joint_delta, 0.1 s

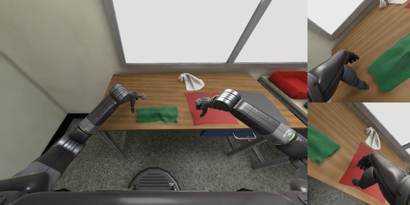R joints 35 59 -41 118 43 -76 45, 441 -284 933, -8 0 -100, 100 1 -8, 41, tips 15 19 125, 21 75 125, 4 74 125, -12 75 122, -28 77 109. L joints 38 25 -41 107 21 -87 40, 503 125 928, 0 0 -100, -100 8 0, 90, tips 15 6 125, 21 -99 126, 4 -99 125, -13 -100 122, -27 -98 106. Torso joints 355. Base. Head 0 49. Camera 73 -1 1444, 65 0 -76, 0 -100 0

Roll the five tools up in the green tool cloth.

R504491497498495494501515t500491500i500509500m500510500r500510500l501507500 L499499499499498501501493t500496500i500504500m500504500r500504500l500501501
